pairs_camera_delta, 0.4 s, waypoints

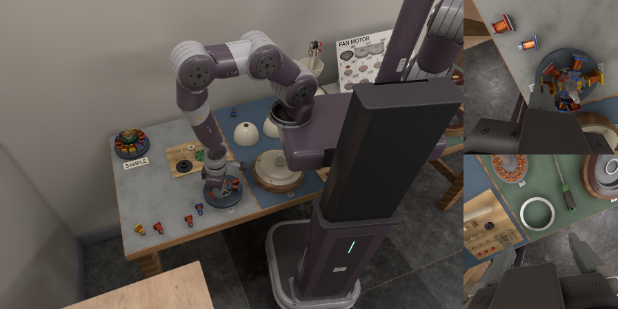R 682 -220 1162, 3 68 73, 100 -8 3, 94. L -46 127 1087, 3 68 74, 17 -73 66, 2. Base. Camera 967, -3 -68 -73

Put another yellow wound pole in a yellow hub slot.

R: position x=-1 y=+0 z=+0 | L: position x=+1 y=+12 z=+13 grip=-2 | base forward=+0 left=+0 turn_left=+0.0
